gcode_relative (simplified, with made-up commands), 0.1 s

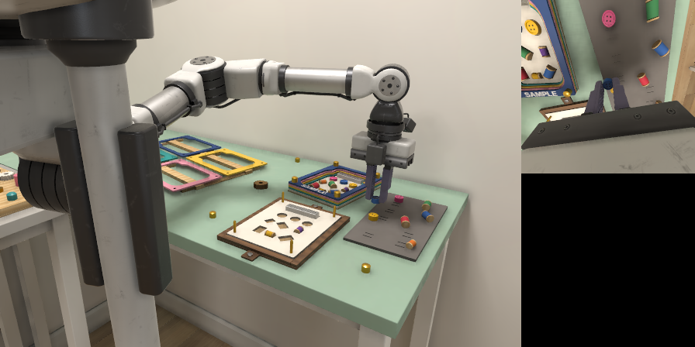R 587 -423 48, 0 1 -100, -36 -93 -1, 17. Base. Camera -205 -377 371, 91 23 -35, 25 -97 1

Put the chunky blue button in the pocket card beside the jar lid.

G91 G1 X-12.6 Y24.6 Z2.8 A1.4 B-0.5 C0.2 S9.8
